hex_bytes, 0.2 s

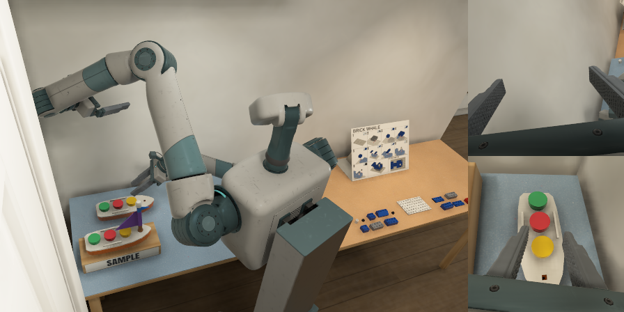R -301 1180 1172, -71 70 -12, -18 -1 98, 52. L -337 677 1122, 49 27 83, 72 41 -56, 128. Camera 1317, 7 63 77, 99 -11 0

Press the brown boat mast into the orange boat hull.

87381460480C8017F1BC37FC7FE7FE800800800000
